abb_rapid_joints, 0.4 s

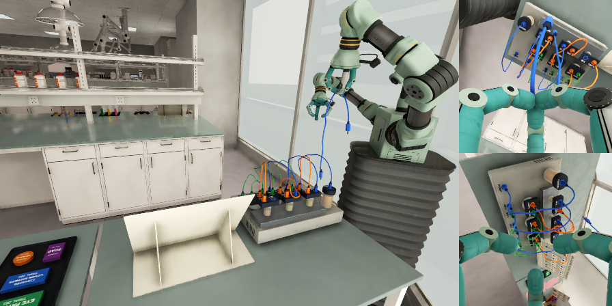R joints 125 36 -97 110 -67 74 135, 400 -19 450, -4 54 -84, -7 84 55, 40, tips 0 -28 132, 24 14 133, -24 14 132. L joints 162 53 -123 77 -117 164 53, 350 382 609, 3 -24 -97, -15 96 -24, 0, tips 0 7 132, 7 -5 133, -8 -4 133. Torso joints 418. Base. Camera 415 1307 658, 33 -88 -33, -93 -36 4
T_ROB_R: MoveAbsJ [124.8,35.8,-97.3,109.8,-66.8,73.6,135.0], vmax, fine, tool0;
T_ROB_R: g_MoveTo 40.0;
T_ROB_R: Set_thumb [0.0,-28.1,132.3];
T_ROB_R: Set_index [24.2,14.2,132.6];
T_ROB_R: Set_middle [-24.0,14.0,132.4];
T_ROB_L: MoveAbsJ [162.2,53.4,-123.5,77.0,-117.2,164.3,53.4], vmax, fine, tool0;
T_ROB_L: g_MoveTo 0.2;
T_ROB_L: Set_thumb [0.0,7.2,132.5];
T_ROB_L: Set_index [6.6,-4.9,132.6];
T_ROB_L: Set_middle [-7.7,-4.3,133.1];
Set_torso [418.0];
Set_base [0.0,0.0,0.0];

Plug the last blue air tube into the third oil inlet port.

T_ROB_R: MoveAbsJ [124.7,35.8,-97.4,110.0,-66.9,73.4,135.1], vmax, fine, tool0;
T_ROB_R: g_MoveTo 39.5;
T_ROB_R: Set_index [23.7,13.7,132.5];
T_ROB_R: Set_middle [-23.9,13.6,132.3];
T_ROB_L: MoveAbsJ [158.0,42.5,-111.3,69.2,-105.3,162.1,66.8], vmax, fine, tool0;
T_ROB_L: g_MoveTo 11.9;
T_ROB_L: Set_thumb [0.0,-8.5,118.7];
T_ROB_L: Set_index [-14.2,8.1,110.8];
T_ROB_L: Set_middle [15.3,8.1,110.8];
Set_torso [419.3];
Set_base [-0.1,0.2,0.0];
